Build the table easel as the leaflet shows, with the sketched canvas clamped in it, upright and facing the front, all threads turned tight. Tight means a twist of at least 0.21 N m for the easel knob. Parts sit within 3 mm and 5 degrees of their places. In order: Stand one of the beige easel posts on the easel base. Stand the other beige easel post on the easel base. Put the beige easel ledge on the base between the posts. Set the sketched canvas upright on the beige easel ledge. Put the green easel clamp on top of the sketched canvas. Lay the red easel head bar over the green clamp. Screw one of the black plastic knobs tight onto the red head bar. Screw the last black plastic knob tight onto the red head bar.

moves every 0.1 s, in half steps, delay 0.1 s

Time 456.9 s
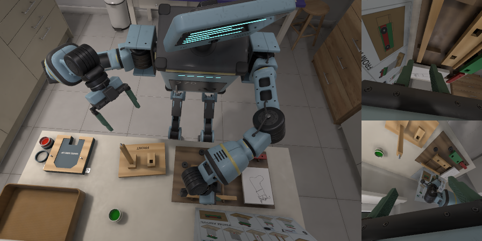C560 R455649341542583464564500576110e382651396 L540718292550587497506500600036e575648332

hold
hold
L496536498
L494572498498502502500
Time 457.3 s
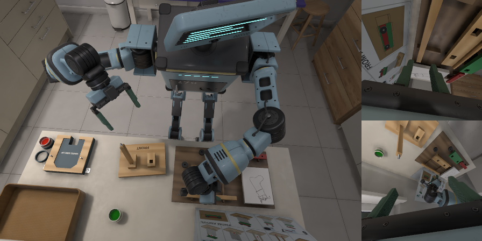C560 R455649341542583464565501576110e382651396 L539721292550587497506500600036e575650332

L494582498
L498566496
L498550500
L500534500
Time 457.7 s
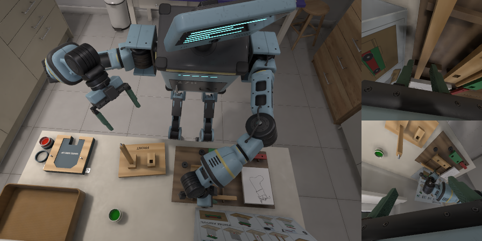C560 R455649341542583464565501576110e382651396 L539736291549587496507501600036e572659332

L500518500
hold
hold
L500498500500500500472
hold
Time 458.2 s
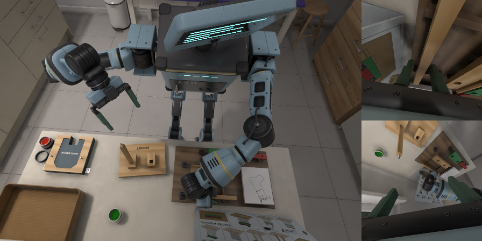C560 R455649341542583464565501576110e382651396 L539738291549587496507501600036e571660333

hold
hold
hold
hold
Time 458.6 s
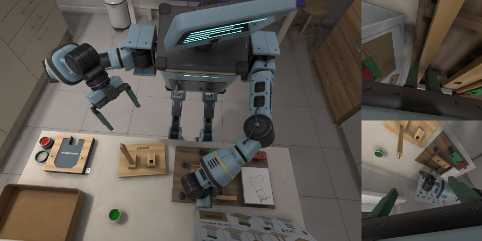C560 R455649341542583464565501576110e382651396 L539738291549587496507501600015e571660333

L500494500
L500464500
L496428504500500502500
L482406522500498506500
L465404545498498514500
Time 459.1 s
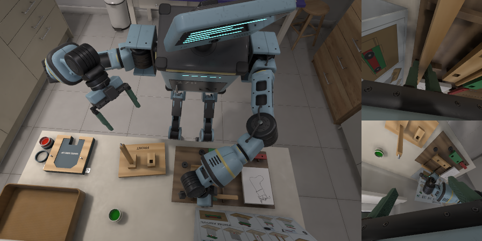C560 R455649341542583464565501576110e382651396 L538730292549587496507501600015e573655332

L447416561497498534500
L437432569497498552500
L437446569497498562500
L435452567497496564500e584488506
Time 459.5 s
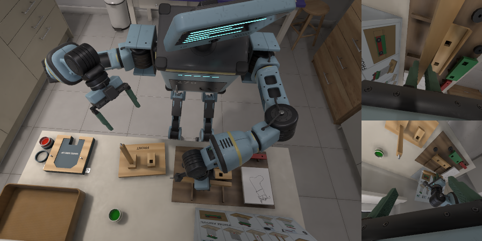C560 R455649341542583464565500576110e382651396 L528712304527596494505505600015e585643332

L435460565499496564500e578502509
L435464563499496564500e576514511
L435470565499496566500
L435474565501498564500
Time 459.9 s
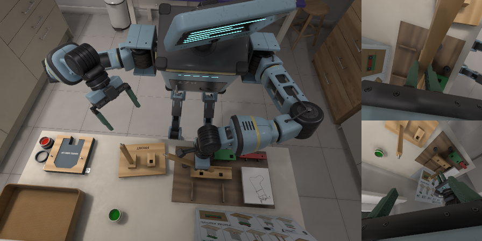C560 R455649341542583464565500576110e382651397 L515702318481598493500507600015e602642334

L433480569503498564500
L429482573501498566500
L426490579501498566500
L422496584503500562500
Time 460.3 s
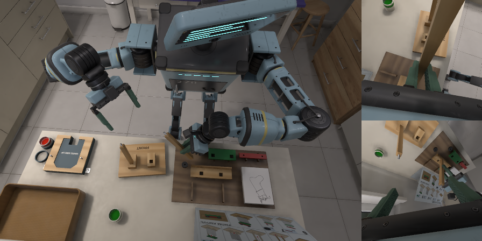C560 R455649341542583464565500576110e381651397 L501697333438578493495505600015e612653335

L413510570503500548500
L409522548503500532500e436594497
L424532509e438558495
L448534479500500504500e456526497
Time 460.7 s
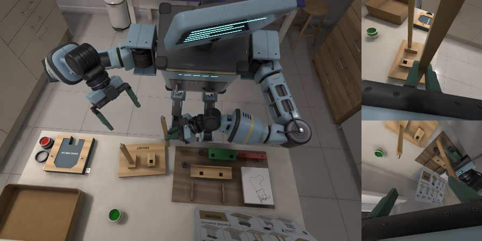C560 R456649341542583464565501576110e382651397 L483698348415552495494500600015e606674336

L476520476
L494508490
hold
hold
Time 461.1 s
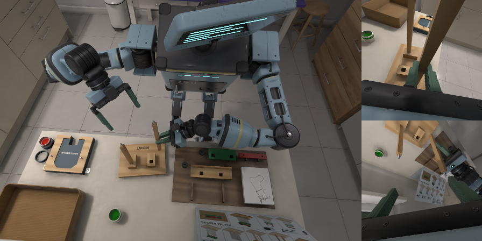C560 R456649341542583464565501576110e382651396 L476702345414550495494500600015e600677335

L482500474
L465500449500500502500
L457502441502500502500e466474489
L463506447502500502500e466476491
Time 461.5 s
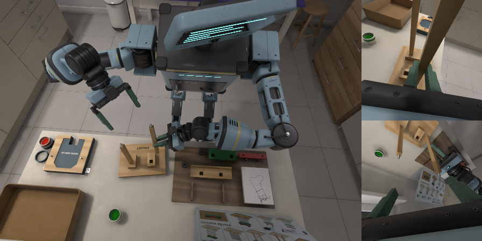C560 R455649341542583464565501576110e382651396 L471702338413550495494499600015e594674334

L475512462e476490494
L488520482e488506500
L496516494e496508502
hold
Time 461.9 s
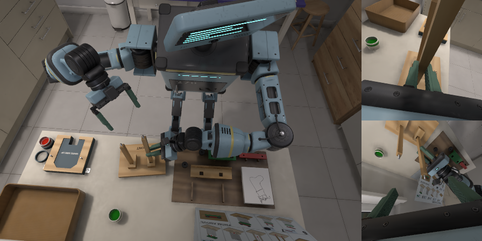C560 R455649341542583464565501576110e382651396 L466706332413549495494499600015e591674334

hold
hold
hold
L500502500
L500504498
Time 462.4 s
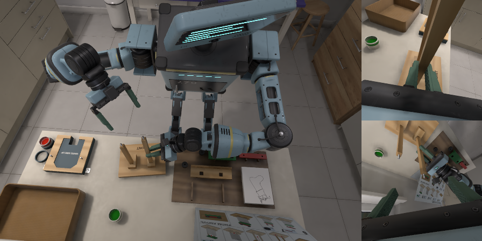C560 R455649341542583464565501576110e382651396 L466706332413549495494499600015e591674334

L500508500
L502510500
L502512500
L500510500
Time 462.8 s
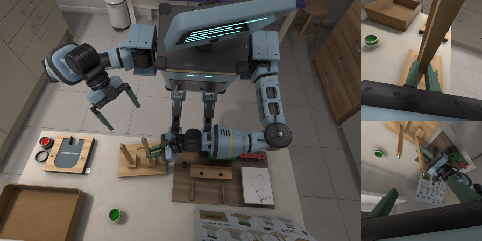C560 R455649341542583464565501576110e382651396 L466708332413549495494498600015e591675334

L500510500
L500512500
L500512500
L500512500
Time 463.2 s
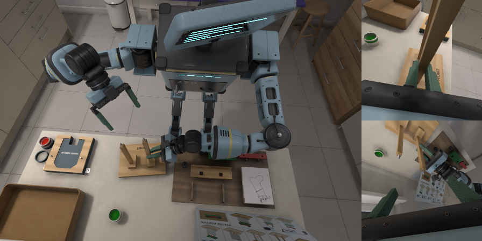C560 R455649341542583464565501576110e382651396 L466710332413549495494499600015e591676334

L500512500
L500512500
L500510500
L500510500
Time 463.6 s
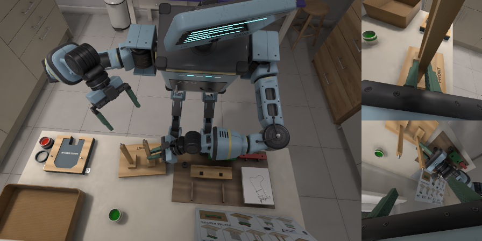C560 R455649341542583464565501576110e382651396 L466713332413549495494499600015e591679335

L500512500
L500512500
L500512500
L500510500
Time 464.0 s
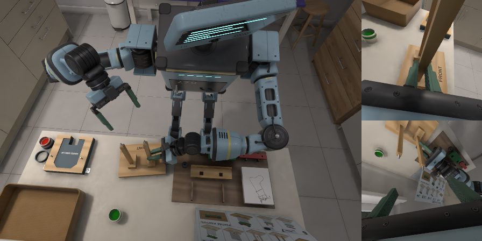C560 R455649341542583464565501576110e382651396 L466715332413549495494499600015e591680335

L500510500
L500510500
L500512500
L500512500
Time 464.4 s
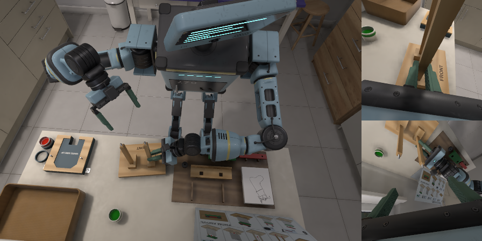C560 R455649341542583464565501576110e382651396 L466718332413549495494499600015e591682336

Le500500498
L500500500
hold
hold
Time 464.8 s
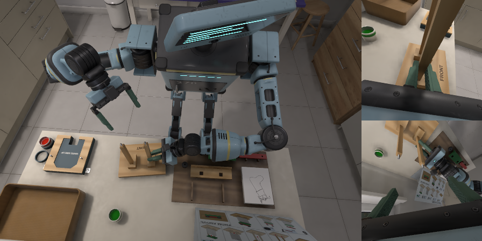C560 R455649341542583464565500576110e382651396 L466718332413549495494498600015e591681335

hold
hold
hold
L500500500500500500540
L500500500500500500540
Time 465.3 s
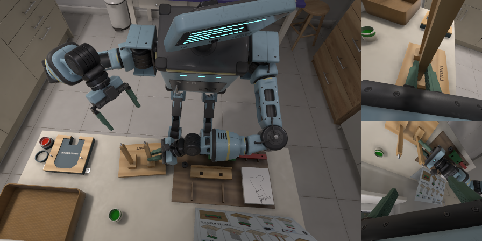C560 R455649341542583464565501576110e382651396 L466718332413549495494499600017e591681335

L500500500500500500540
L500500500500500500531
hold
hold
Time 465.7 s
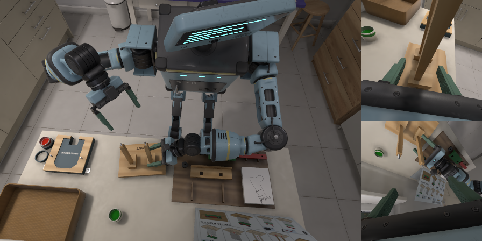C560 R455649341542583464565501576110e382651396 L466718332413549495494499600070e591681335

L514496502
L544486503
L576478503
L598476498500500498500
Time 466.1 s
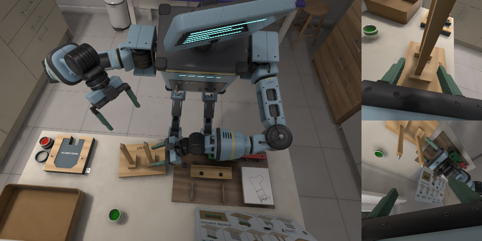C560 R455649341542583464565500576110e382651396 L472716332413549495494499600070e595681336

L610484492502502494500e598444512
L616494486502504490500e594422514
L616502482500506488500
L618506480500508484500
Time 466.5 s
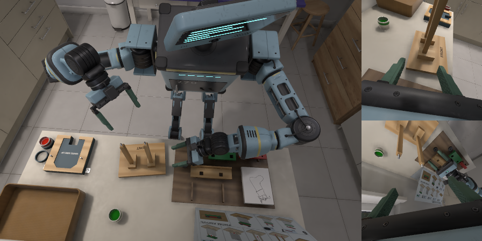C560 R455649341542583464565501576110e382651397 L499713329416554497496499600070e620666339

L620508478500508482500
L618510480502508482500
L620512480502508482500
L616510480502508482500
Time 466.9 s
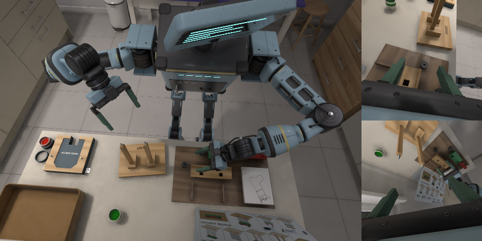C560 R455649341542583464565501576110e382651397 L525715324424565500501500600070e637661349

L616510478500508484500
L612510478500508486500e549492547
L600510482502506488500e539492541
L580506484500504490500e531492533
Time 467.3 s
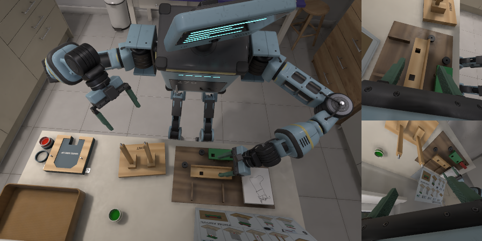C560 R456649341542583464565501576110e382651397 L549717319431573504506500600070e648660359

L554506489500502494500
L526502494
hold
hold
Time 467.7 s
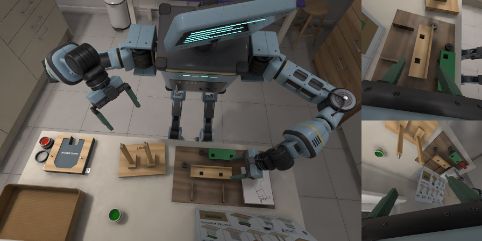C560 R455649341542583464565501576110e382651396 L556718317433574504507500600070e651660362

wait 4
L500536502
L502572502
L502580502
L502566500
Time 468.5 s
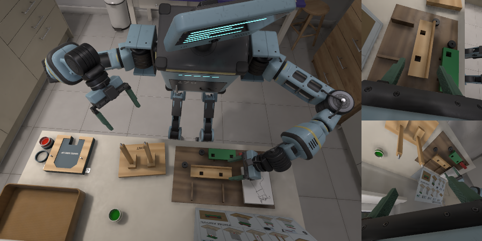C560 R455649341542583464565501576110e382651396 L556728318433574505507500600070e650665361

L500550500
L500534500
L500516500
L500506500
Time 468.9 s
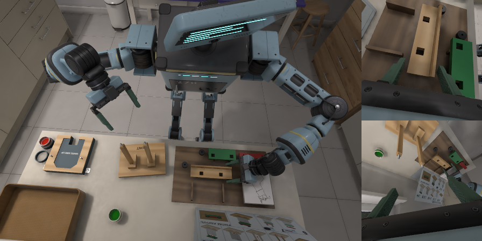C560 R455649341542583464565501576110e382651396 L556737318433574504507500600070e648669361

hold
hold
L500500500500498500472
hold
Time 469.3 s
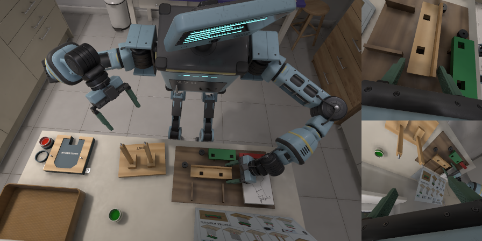C560 R455649341542583464565501576110e382651396 L556738318433574504506500600070e648669361

L502498500500500500500
hold
L500494500
L498464500e506478502
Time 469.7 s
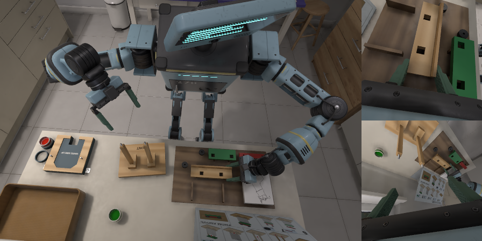C560 R455649341542583464565501576110e382651396 L556737318433574504506500600052e649668361

L496428504e510464506
L480406520e514458510
L463402543e512456508
L447408559500498500500
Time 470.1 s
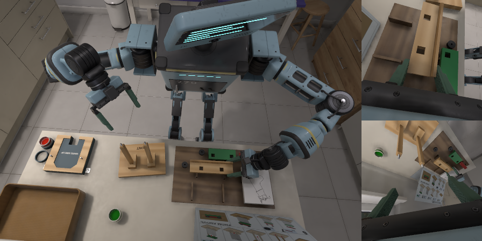C560 R456649341542583464565501576110e382651397 L553722321433575504506500600052e650662362

L439416569500496500500
L433426575500496502500
L429428577500494502500
L425430573502494502500
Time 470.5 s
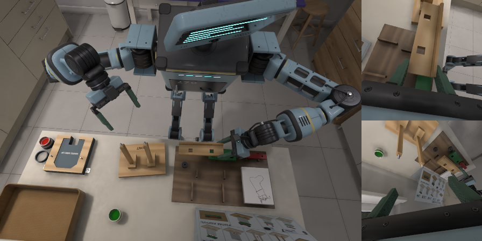C560 R456649341542583464565501576110e382651396 L538702338433575501502501600052e649651359

L421430570502494500500e451444453
L415432558500494500500
L407430548500492502500
L399434532502492502500
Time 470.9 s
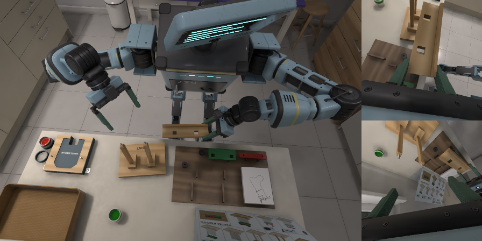C560 R455649341542583464565501576110e382651396 L523689351434575499499501600052e639642351

L392438514500494502500e385438450
L388444500500496502500e383446460
L386448490500496502500e385458470
L388464480e390476476
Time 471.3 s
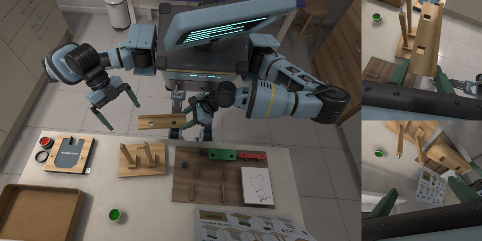C560 R455650341542583464565501576110e382651396 L496675353434575496494500600052e608628339

L389478472500498502500e394488482
L409496472e414502488
L433506473
L468506483
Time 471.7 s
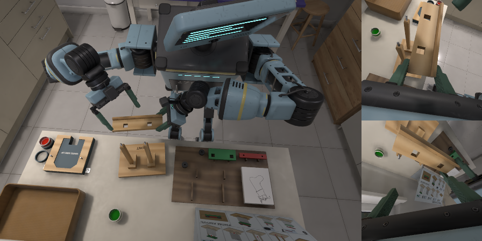C560 R455650341542583464565501576110e382651396 L478673349434575496494499600052e591626336

L492502492
hold
hold
L500500500
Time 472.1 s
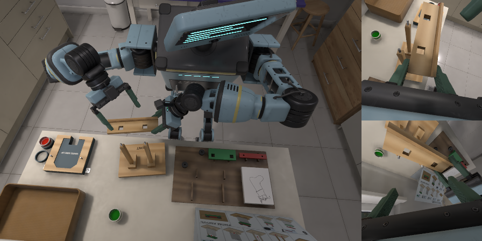C560 R455649341542583464565501576110e382651396 L475673347433574496493500600052e587627336

hold
L500502484
L501506458
L503512442502502502500
L503520442
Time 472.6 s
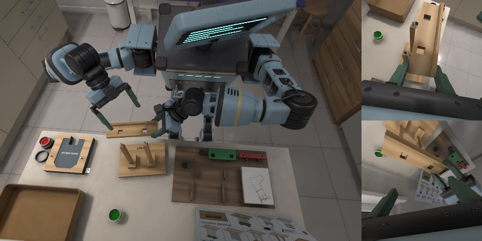C560 R455649341542583464565501576110e382651396 L475674342433574496494500600052e588629335

L501526458
L500528480
L500522496
hold
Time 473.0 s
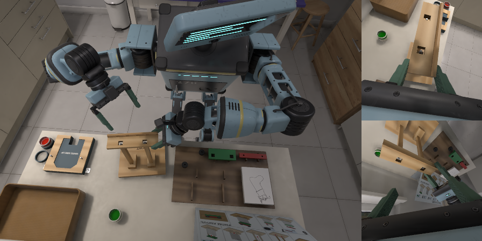C560 R455649341542583464565501576110e382651396 L475680334433574497494499600052e589636333

hold
hold
L498500500
L498502500498500500500
L498506500
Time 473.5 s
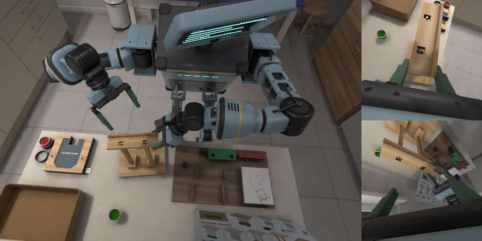C560 R455649341542583464565501576110e382651396 L475681334433574496494499600052e589636333

L500508500
L500512500e500500500
L500512500
L500508500
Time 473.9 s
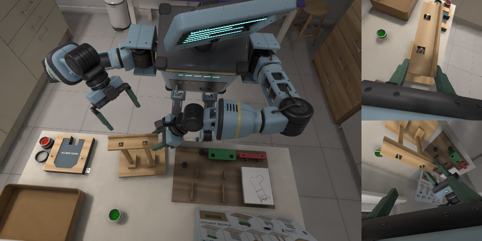C560 R455649341542583464565501576110e382651396 L475683334433574496494500600052e589636333

L500504500
hold
hold
L500530500
L500564500
